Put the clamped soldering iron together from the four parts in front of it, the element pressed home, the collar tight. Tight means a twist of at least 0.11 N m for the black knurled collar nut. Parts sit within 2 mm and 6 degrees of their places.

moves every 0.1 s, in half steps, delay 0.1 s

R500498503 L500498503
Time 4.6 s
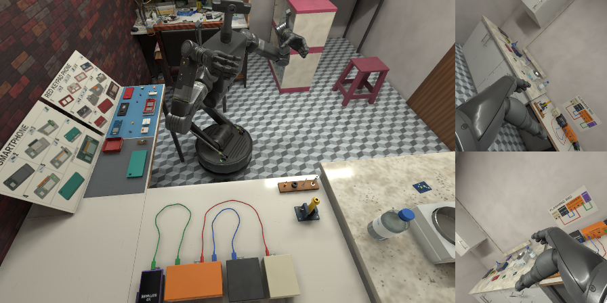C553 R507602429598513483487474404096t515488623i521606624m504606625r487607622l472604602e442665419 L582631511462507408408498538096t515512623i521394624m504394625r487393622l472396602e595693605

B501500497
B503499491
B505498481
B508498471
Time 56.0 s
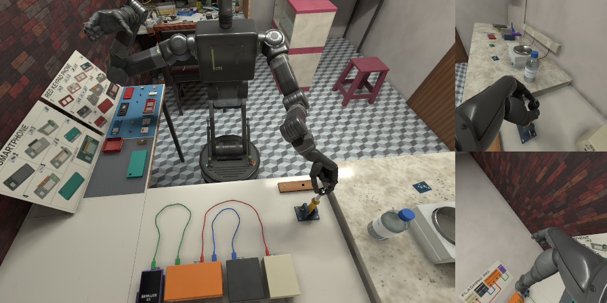C553 R404572429535513407411474463096t515488623i521606624m504606625r487607622l472604602e364637480 L575658328494566425400499507010t516471624i515435625m507457568r490459560l478460555e575656436

L502506504469500504500
L501504501476500502500
L501502501486500500500
hold
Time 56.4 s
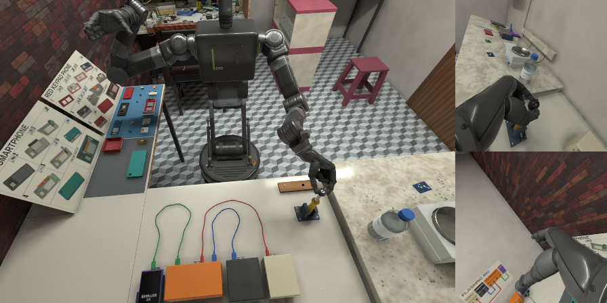C553 R404572429535513407411474463096t515488623i521606624m504606625r487607622l472604602e364637480 L575659328494553415400499507010t516471624i515435625m507457568r490459560l478460555e577662440

hold
hold
L501512501e506502500
L501526501e506506506
L504538501
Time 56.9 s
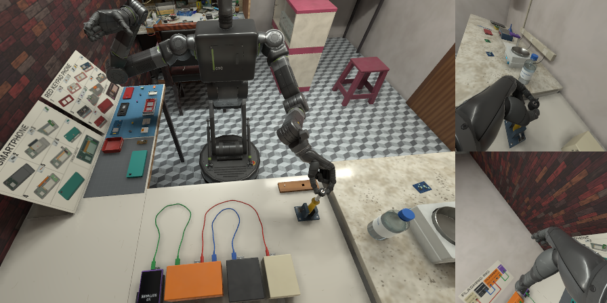C553 R404572429535513407411474463096t515488623i521606624m504606625r487607622l472604602e364637480 L575660328494552415400499507010t516471624i515435625m507457568r490459560l478460555e578663440

L504540501
L501540501
L501532501
L501522501
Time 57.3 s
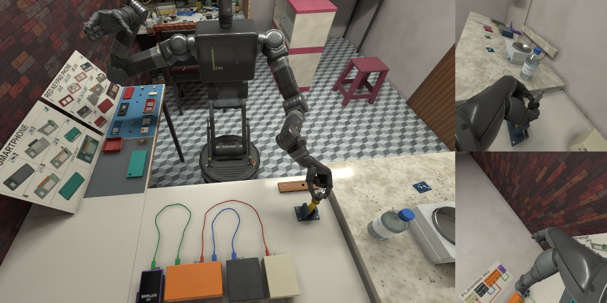C553 R404572429535513407411474463096t515488623i521606624m504606625r487607622l472604602e364637480 L575668328493552415400499507010t516471624i515435625m507457568r490459560l478460555e578666442

L501514501
hold
hold
hold
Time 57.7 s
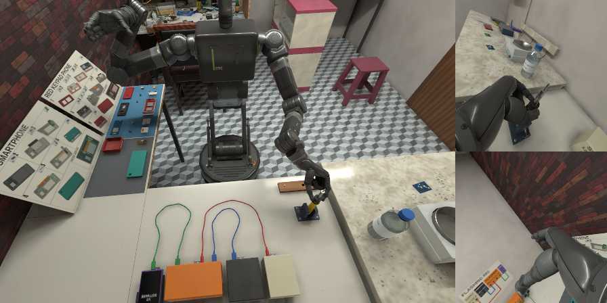C553 R404572429535513407411474463096t515488623i521606624m504606625r487607622l472604602e364637480 L575671328494552415400499507010t516471624i515435625m507457568r490459560l478460555e578667443

L504498501507504498500t500497500i500503500
L509496503513506498500t499500500i500500501
L523496519510500498500t500501500i500499500
L529498536503494500500t500501499i500498499
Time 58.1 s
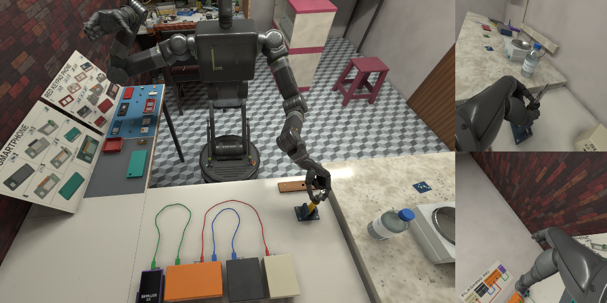C553 R404572429535513407411474463096t515488623i521606624m504606625r487607622l472604602e364637480 L576671329492557418400500509013t516474625i515435626m507457568r490459560l478460555e579666443

L498500534500494500500t500499499
L458498512500496500500i500499500e479504493
L450498463500498500500t500501500m500500502r500500502l500500502e452476463
L477496426t499501500i500499500m500501503l501501503e447450449
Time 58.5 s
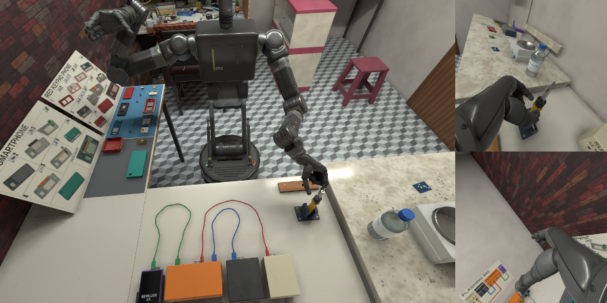C553 R404572430535513407411474463096t515488623i521606624m504606625r487607622l472604602e364637481 L573671331496557418400500505015t516473624i514431625m507457568r490459561l478460555e576667442

L521496434m500500504
L552500472500500500500i501507499r500500502l500500502
L557502536l500500501
L526502574499498501500i500501500m499499502
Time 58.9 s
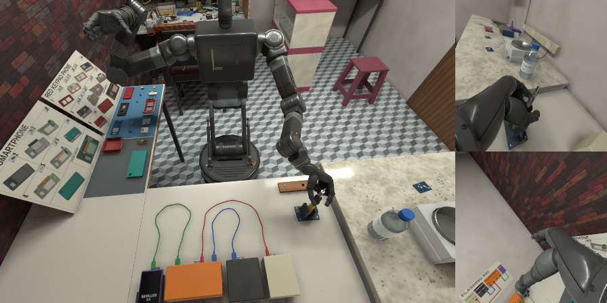C553 R403573429535513407411474463096t515488623i521606624m504606625r487607622l472604602e364637481 L578671323496557418400500505015t516475624i515433625m507457572r490459563l479461558e574661438

L483498570r500501501
L453496532t497490499m500500501e486512503
L448496467500500500500r500501501l500500501e454474467
L479500424t500499500m500500501r500500501e444448449
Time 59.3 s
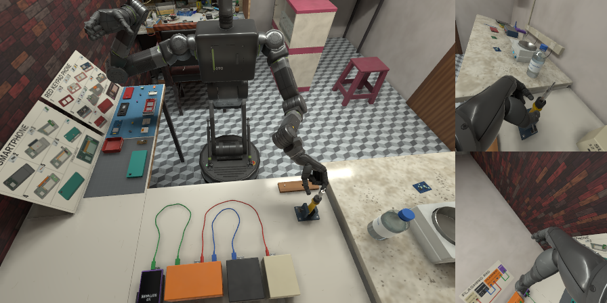C553 R404572430535513407411474463096t515488623i521606624m504606625r487607622l472604602e364637480 L572671331497557418400500503015t515473624i515431625m507457573r490460565l479461559e576666442

L524500434500500500500e474456464
L553500473500500500500e514482494
L553500534i500502500e550524529
L526502574499498501500m500500502e553548548
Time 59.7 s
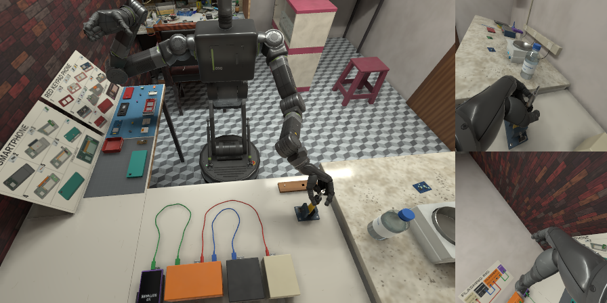C553 R403573429535513407411474463096t515488623i521606624m504606625r487607622l472604602e364637480 L578671324498557418400500503016t516475625i515432625m506457573r490460565l478461559e573661438

L480500567e521542533
L451498531t496490498e482516505
L450498466500500500500t499496499e448478467
L480498425500498500500t500499500e442448450
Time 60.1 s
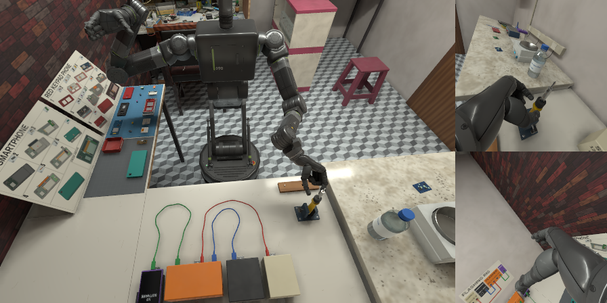C553 R404572430535513407411474463096t515488623i521606624m504606625r487607622l472604602e364637480 L572672331499557418400500501015t515473624i514430625m506457574r490460565l478461559e574666441

L525498436r500500501
L553500476t500501500i501507499
L552500536500500500500i500502500
L524502573
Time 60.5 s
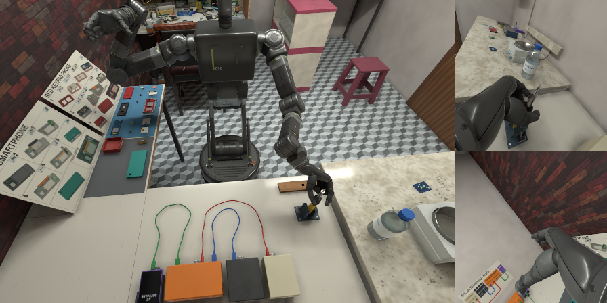C553 R403573429535513407411474463096t515488623i521606624m504606625r487607622l472604602e364637481 L578671325499557418400500501019t517478625i515433625m506457574r490460566l478461559e575663439

L480500567500498500500
L450498529t497490499e484512502
L450498466500498500500
L484498424t500499500
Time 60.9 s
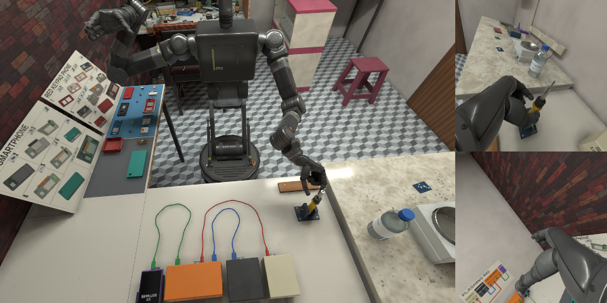C553 R404572430535513407411474463096t515488623i521606624m504606625r487607622l472604602e364637480 L572672331501557418400500499014t515473624i514431626m506457574r490460566l478461559e574666441

L527498434
L555500475499500501500
L553502537
L521504576e556552548
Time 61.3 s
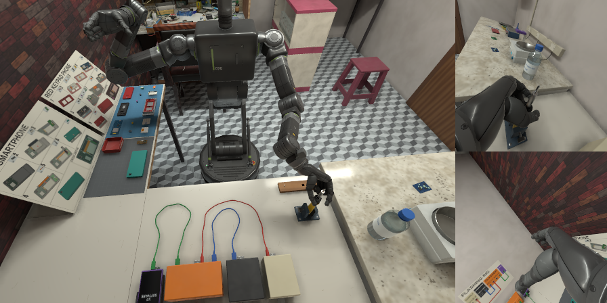C553 R403573429535513407411474463096t515488623i521606624m504606625r487607622l472604602e364637481 L578671325501557418400500499018t517478625i515432626m506457574r490460566l478461559e574662438

L477500567500498500500e525540532
L450498529t496490499e483512500
L451498464t499496500
L484500424501498501500t500499500
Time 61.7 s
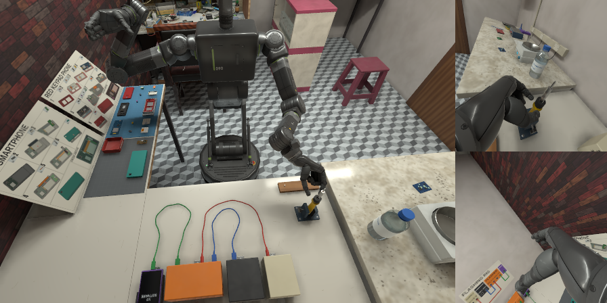C553 R404572430535513407411474463096t515488623i521606624m504606625r487607622l472604602e364637481 L572672333502557418400500497014t515474624i515432626m506457574r490460566l478461559e576667442

L528498436
L556500476500500500500t500501500i501507499
L552500536
L524502570e556548545
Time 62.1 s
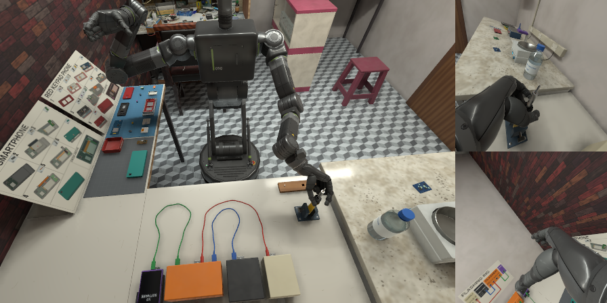C553 R403573429535513407411474463096t515488623i521606624m504606625r487607622l472604602e364637481 L578672324503557418400500496016t515475625i515433625m507457573r490460566l478461559e570660436

L494500547500498500500i500499500e522528524
L482498499t497490498e483492489
L480498478t499491498
L491500486t501493499
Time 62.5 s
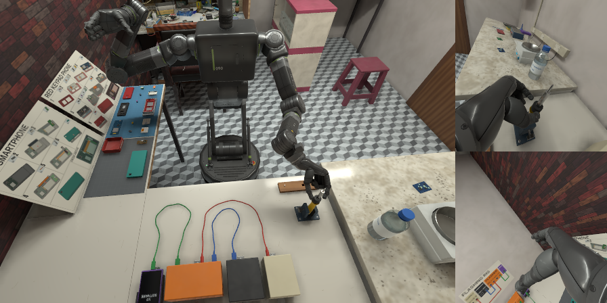C553 R404572430535513407411474463096t515488623i521606624m504606625r487607622l472604602e364637481 L576672329504557418400500496016t514475624i515432625m506457574r490460566l478461559e574665440

L500502497i500501500
hold
hold
Lt501499500
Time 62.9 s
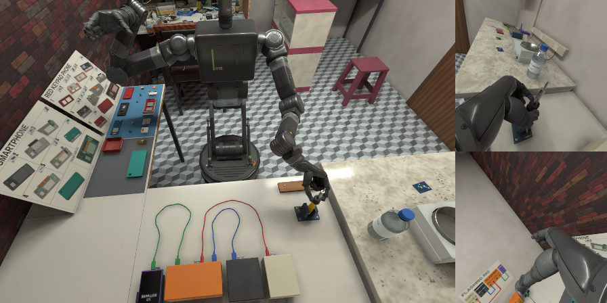C553 R404572429535513407411474463096t515488623i521606624m504606625r487607622l472604602e364637481 L575672328504557418400500496012t514472624i515432625m506457574r490460566l478461559e573664439

hold
L512498514t501499500
L526498533
L514498538500498500500t500499499
L472498523
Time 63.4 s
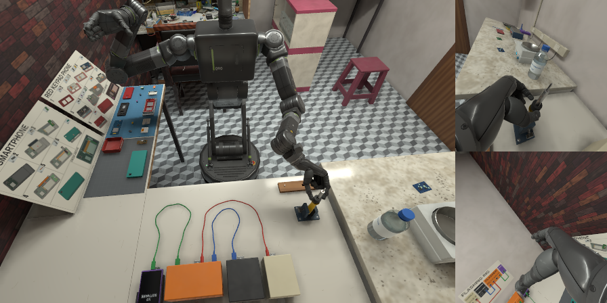C553 R404572429535513407411474463096t515488623i521606624m504606625r487607622l472604602e364637481 L577672331503557418400500496016t516475625i515432625m506457574r490460566l478461559e575666441

L450498483500498500500
L466500434500498500500t500501501
L511498428t500502501
L546498455499500501500
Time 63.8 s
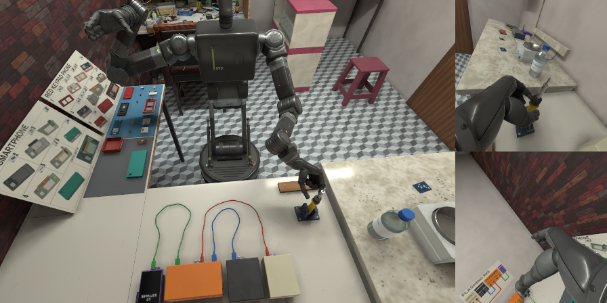C553 R404572430535513407411474463096t515488623i521606624m504606625r487607622l472604602e364637480 L572672326506557418400500493017t515473624i514426626m506457574r490460566l478461559e567660436

L560500513i501506499e543508513
L537502560i500501500e562542540
L493504574501498501500
L456500549t496492498
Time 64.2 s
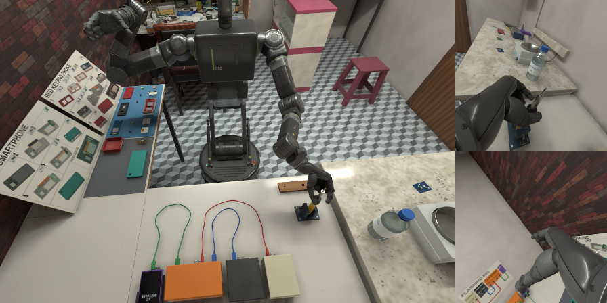C553 R404573429535513407411474463096t515488623i521606624m504606625r487607622l472604602e364637481 L578672329505557418400500493023t519483626i515433625m506457574r490460566l478461559e575666441

L448496494t497491498
L469496437t499498500
L511498428500498500500
L544500454
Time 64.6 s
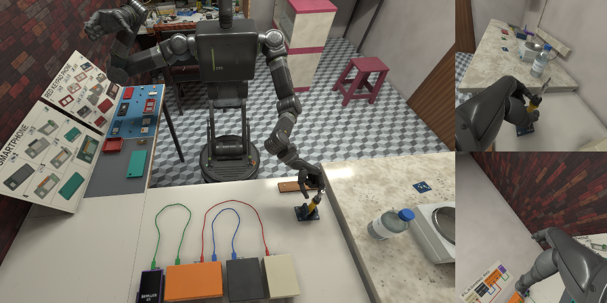C553 R404572430535513407411474463096t515488623i521606624m504606625r487607622l472604602e364637480 L572672327507557418400500491017t514473624i514426626m506457574r490460566l478461559e566660435

L560502507500498500500i501506499
L539504557t501500500i500502500e560544538
L497502575i500501500
L459500552500498500500i500499500
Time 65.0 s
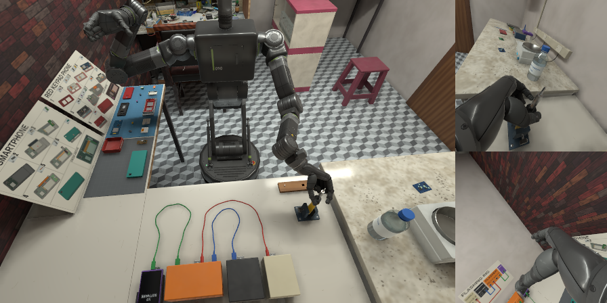C553 R404573429535513407411474463096t515488623i521606624m504606625r487607622l472604602e364637481 L578672327507557418400499491021t518481626i515433625m506457574r490460566l478461559e572662438

L446496501500498500500t498491498
L463496446500498500500t499497499
L505498425t499500500
L540500447t500501500i501506499
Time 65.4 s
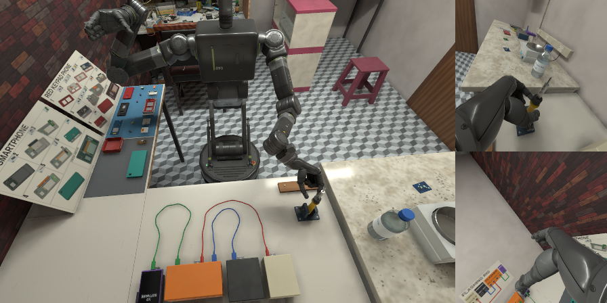C553 R404572430535512407411474463096t515488623i521606624m504606625r487607622l472604602e364637480 L572672328510557419401500488017t515473624i514425626m506457574r490460566l478461559e565659435

L559500496500500500500i501508499
L544504550500498500500i500502500e560542535
L505502576
L463500559
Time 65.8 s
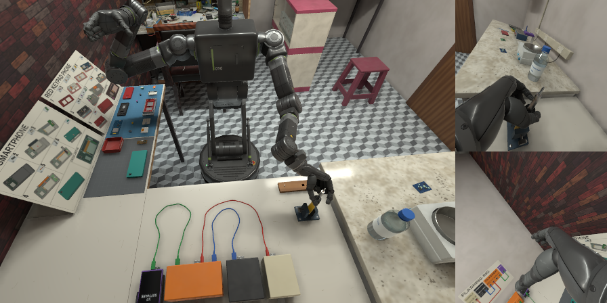C553 R404573429535513407411474463096t515488623i521606624m504606625r487607622l472604602e364637481 L578672326510557418401500488019t517479625i515433625m506457574r490460566l478461559e570661437

L447496513500498500500t497490499
L459496456t499497500
L497500425500498500500
L534500441t500501500
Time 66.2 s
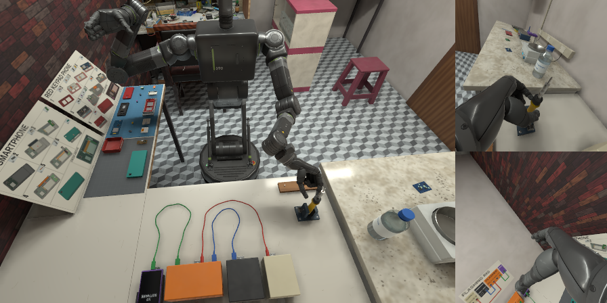C553 R404572430535512407411474463096t515488623i521606624m504606625r487607622l472604602e364637480 L572672329512557419401500485017t515473624i514426626m506457574r490460566l478461559e564659435

L558500480499500501500i501508499
L549500539e559536528
L517504577500498500500i500501500e560560547
L472502567i500499500
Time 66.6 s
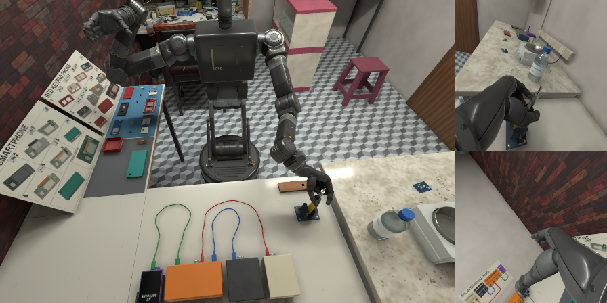C553 R404573429535513407411474463096t515488623i521606624m504606625r487607622l472604602e364637481 L579672325512557418401500486017t517477625i515433625m506457574r490460566l478461559e568660435

L448500531t495491499i500499500
L467494485
L511500466t500499500
L530500471
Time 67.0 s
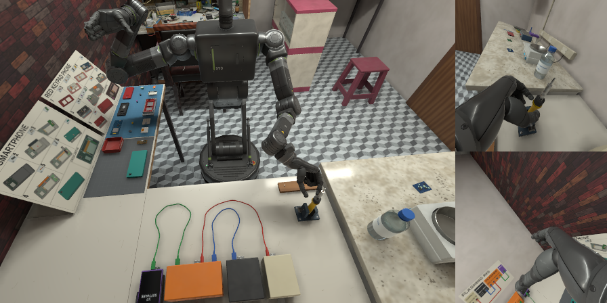C553 R404572430535513407411474463096t515488623i521606624m504606625r487607622l472604602e364637480 L572673332512557419401500485014t515474624i515432625m506457574r490460566l478461559e568664438

Li500501500
L506500500
hold
hold
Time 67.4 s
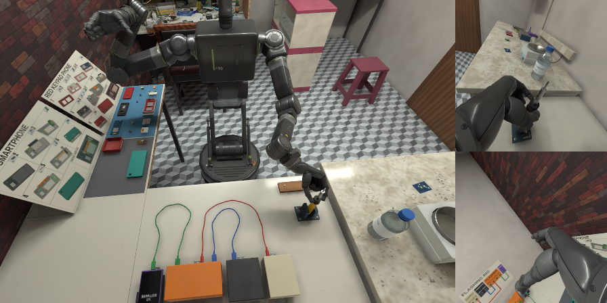C553 R404572429535513407411474463096t515488623i521606624m504606625r487607622l472604602e364637481 L575673328513557419401500485015t515474625i515432625m506457574r490460566l478461559e568662436

hold
hold
Lt500494500i500505500
hold
Lt500499500i500505500
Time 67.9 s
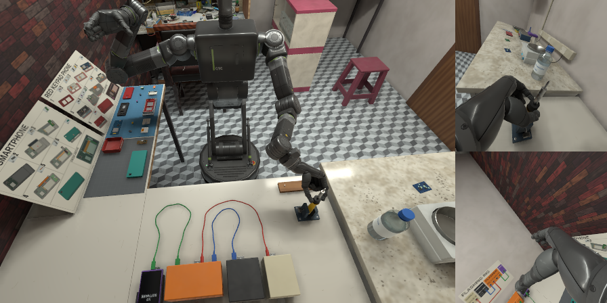C553 R404572429535513407411474463096t515488623i521606624m504606625r487607622l472604602e364637481 L575673328512557419401500485012t515473625i515435626m506457574r490460566l478461559e568662436

Lt500494499i500505499
Lt502481494i503518494m500500498r500500498l501500498
Lt503468487i505529487m500500497r500500497
L503498503500506500500t504464484i506533484m500500497l501500497
L506498503500522500500i505533484m500500497r500500497
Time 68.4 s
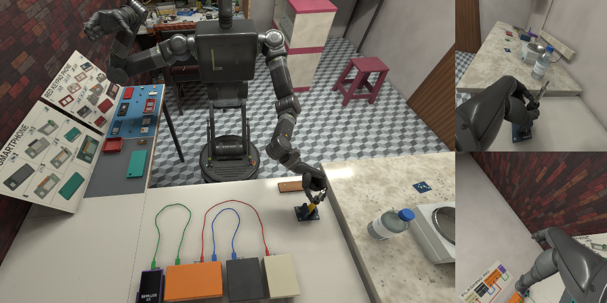C553 R404572429535513407411474463096t515488623i521606624m504606625r487607622l472604602e364637481 L575673328512557419401500485008t516470624i517437625m506457572r491460564l479461558e568662437

L509496505500534500500m500500497r499500497l500500498
L511496505500540500500m500500497l500500498
L510496504499542501500m500500497r500500497l500499498e566514532
L510496504499542501500
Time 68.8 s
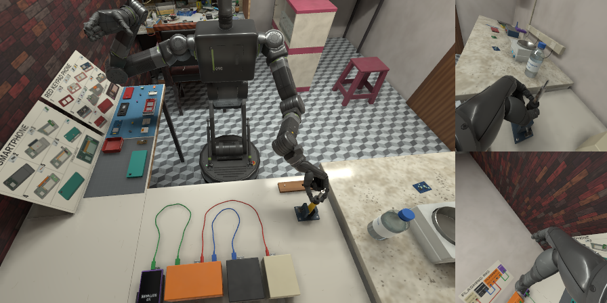C553 R404572429535513407411474463096t515488623i521606624m504606625r487607622l472604602e364637481 L575673328496557418400500504008t516470624i516438625m507457569r490460561l479461555e576666441

L510496504500544500500m500500497r500499497l500499498
L510496501500544500500
L510496501500544500500m500500497r500499498l500499498
L510498501499544501500
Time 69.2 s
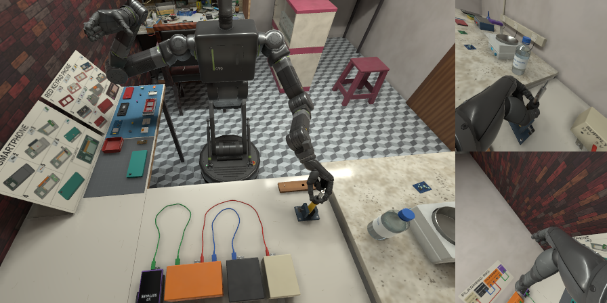C553 R404572429535513407411474463096t515488623i521606624m504606625r487607622l472604602e364637480 L576673328473557423406500533008t516470624i516438625m507457565r490459558l479459553e587666446

L510496501499536501500
Lt502465484m500499499r499499499l500499499
L506496506500508500500
hold
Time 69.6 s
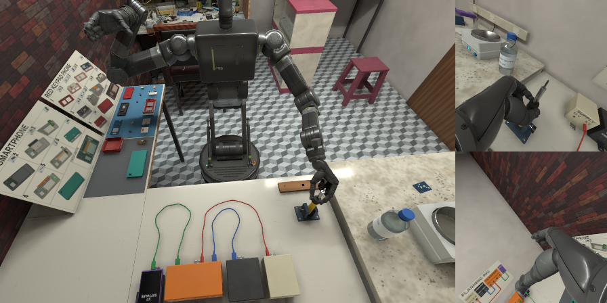C553 R404572429535513407411474463096t515488623i521606624m504606625r487607622l472604602e364637480 L576673327456557430415500553008t517470625i516438625m507456563r490458557l478458551e593665449

hold
Lt500471488i504526488r500499499
Lt500489497i501511497r500499500
Lt500501500i499500500r500501500
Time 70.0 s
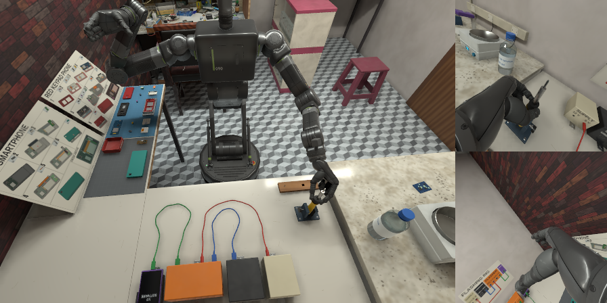C553 R404572429535513407411474463096t515488623i521606624m504606625r487607622l472604602e364637480 L576673327456557431416500554008t517470625i517438625m507456563r490457556l478458551e594664450

L504496504t500501500i499499500r500501500
Lt500501500i500499500
Lt500501500i500498500
Lt500504499i500495499m500500501r500500501l500501501
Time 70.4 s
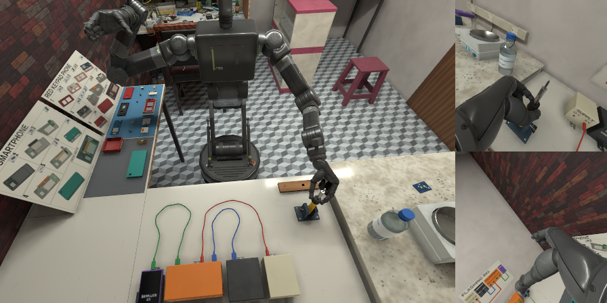C553 R404572429535513407411474463096t515488623i521606624m504606625r487607622l472604602e364637480 L576673328455557431416500554013t517473625i516436626m507456563r490458556l478458551e594664450

Lt499504499i500495499m500501506r500501502l500502503
Lt498502499i499497500r500501506l501502505
Lt498500500m500500506r500501504l501501503
Lt499499500m500500506l501502503
